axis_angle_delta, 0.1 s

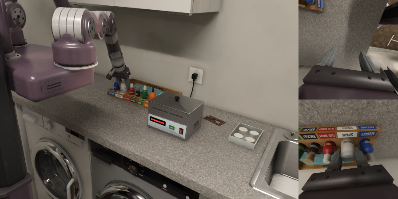R 617 88 77, 42 7 -91, -17 98 0, 41. L 403 294 255, -1 0 -100, -100 1 0, 70. Base. Camera -423 -793 579, 76 51 -40, 57 -82 5

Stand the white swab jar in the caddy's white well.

right position: 0.0 0.0 -0.1; rotation: -0.76 0.63 0.14 0.2; gripper: 5.6
left position: 0.0 0.0 0.0
base: 0.0 0.0 0.0
